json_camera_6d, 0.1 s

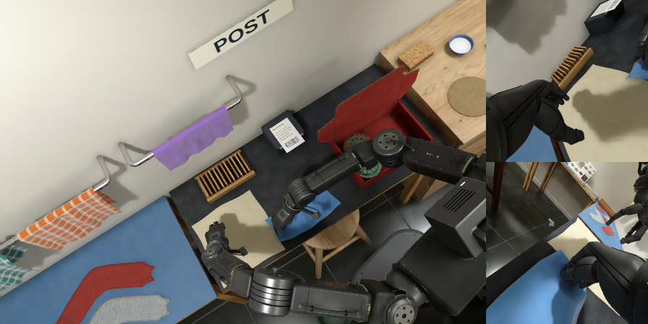R 145 220 1501, 18 35 92, -80 60 -7, 0, tips 11 41 104, 15 45 106, 3 40 106, -11 38 102, -23 40 92. L -60 253 1445, 19 34 92, 30 87 -39, 59, tips 13 -4 104, 18 -75 105, 3 -75 105, -11 -76 102, -23 -77 91. Base. Camera 1502, -19 -34 -92
{"right": {"position": [0.145, 0.220, 1.501], "rotation": [0.575, 0.723, -0.383, -0.799, 0.598, -0.071], "gripper": 0.000, "thumb": [0.011, 0.041, 0.104], "index": [0.015, 0.045, 0.106], "middle": [0.003, 0.040, 0.106], "ring": [-0.011, 0.038, 0.102], "little": [-0.023, 0.040, 0.092]}, "left": {"position": [-0.060, 0.253, 1.445], "rotation": [0.934, -0.350, -0.068, 0.299, 0.873, -0.385], "gripper": 0.059, "thumb": [0.013, -0.004, 0.104], "index": [0.018, -0.075, 0.105], "middle": [0.003, -0.075, 0.105], "ring": [-0.011, -0.076, 0.102], "little": [-0.023, -0.077, 0.091]}, "base": [0.000, 0.000, 0.000]}

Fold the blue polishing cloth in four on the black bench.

{"right": {"position": [0.143, 0.215, 1.489], "rotation": [0.575, 0.723, -0.383, -0.799, 0.598, -0.071], "gripper": 0.000, "thumb": [0.014, 0.051, 0.100], "index": [0.017, 0.035, 0.102], "middle": [0.004, 0.038, 0.104], "ring": [-0.011, 0.041, 0.102], "little": [-0.024, 0.043, 0.092]}, "left": {"position": [-0.060, 0.253, 1.445], "rotation": [0.934, -0.350, -0.068, 0.299, 0.873, -0.385], "gripper": 0.059, "thumb": [0.013, -0.003, 0.104], "index": [0.018, -0.075, 0.105], "middle": [0.003, -0.075, 0.105], "ring": [-0.010, -0.076, 0.102], "little": [-0.023, -0.078, 0.091]}, "base": [0.000, 0.000, 0.000]}
